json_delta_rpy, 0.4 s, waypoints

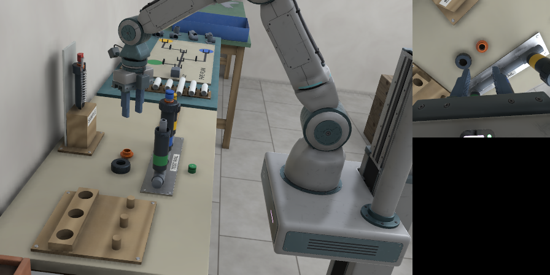R 561 -120 975, -1 1 -100, -58 -82 0, 40. Camera 389 1003 1469, -3 -90 -44, -99 -2 12

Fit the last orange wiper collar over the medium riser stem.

{"arm": {"position": {"x": 11.8, "y": -14.0, "z": -101.0}, "rotation": {"roll": -0.4, "pitch": -0.3, "yaw": -14.6}}}
